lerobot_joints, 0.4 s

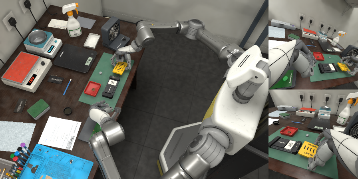R joints 60 47 -44 94 -111 60 -128, 663 -43 32, -9 49 -86, 99 17 -1, 34, tips 14 17 126, 16 85 127, 7 49 68, -11 46 60. L joints 22 53 6 119 -113 67 -111, 582 229 116, 24 -78 -57, -96 -29 0, 0, tips 23 -48 87, 19 -52 135, 6 -47 80, -11 -44 71. Torso joints 477. Camera 191 632 1109, 26 -46 -85, -86 -51 1
{"right_j1.pos": 59.5, "right_j2.pos": 47.3, "right_j3.pos": -43.8, "right_j4.pos": 93.9, "right_j5.pos": -111.1, "right_j6.pos": 59.7, "right_j7.pos": -128.0, "right_grip.pos": 33, "right_thumb_x.pos": 13.8, "right_thumb_y.pos": 16.6, "right_thumb_z.pos": 125.7, "right_index_x.pos": 16.1, "right_index_y.pos": 84.9, "right_index_z.pos": 127.2, "right_middle_x.pos": 7.1, "right_middle_y.pos": 48.6, "right_middle_z.pos": 67.7, "right_ring_x.pos": -11.2, "right_ring_y.pos": 46.2, "right_ring_z.pos": 60.2, "left_j1.pos": 21.6, "left_j2.pos": 53.3, "left_j3.pos": 5.9, "left_j4.pos": 118.9, "left_j5.pos": -113.1, "left_j6.pos": 66.7, "left_j7.pos": -110.7, "left_grip.pos": 0, "left_thumb_x.pos": 22.5, "left_thumb_y.pos": -47.8, "left_thumb_z.pos": 86.7, "left_index_x.pos": 18.5, "left_index_y.pos": -51.8, "left_index_z.pos": 134.5, "left_middle_x.pos": 6.4, "left_middle_y.pos": -47.1, "left_middle_z.pos": 80.4, "left_ring_x.pos": -10.5, "left_ring_y.pos": -43.6, "left_ring_z.pos": 71.3, "t1.pos": 477.1}

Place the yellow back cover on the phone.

{"right_j1.pos": 60.1, "right_j2.pos": 47.6, "right_j3.pos": -43.6, "right_j4.pos": 94.1, "right_j5.pos": -110.6, "right_j6.pos": 60.3, "right_j7.pos": -127.8, "right_grip.pos": 18, "right_thumb_x.pos": 13.8, "right_thumb_y.pos": 31.6, "right_thumb_z.pos": 122.7, "right_index_x.pos": 18.8, "right_index_y.pos": 69.0, "right_index_z.pos": 123.5, "right_middle_x.pos": 7.1, "right_middle_y.pos": 48.6, "right_middle_z.pos": 67.6, "right_ring_x.pos": -11.2, "right_ring_y.pos": 45.7, "right_ring_z.pos": 60.2, "left_j1.pos": 21.6, "left_j2.pos": 53.3, "left_j3.pos": 5.9, "left_j4.pos": 118.9, "left_j5.pos": -113.1, "left_j6.pos": 66.6, "left_j7.pos": -110.7, "left_grip.pos": 0, "left_thumb_x.pos": 22.9, "left_thumb_y.pos": -47.8, "left_thumb_z.pos": 86.8, "left_index_x.pos": 18.5, "left_index_y.pos": -52.3, "left_index_z.pos": 134.4, "left_middle_x.pos": 6.4, "left_middle_y.pos": -47.2, "left_middle_z.pos": 80.3, "left_ring_x.pos": -10.6, "left_ring_y.pos": -43.6, "left_ring_z.pos": 71.9, "t1.pos": 477.2}
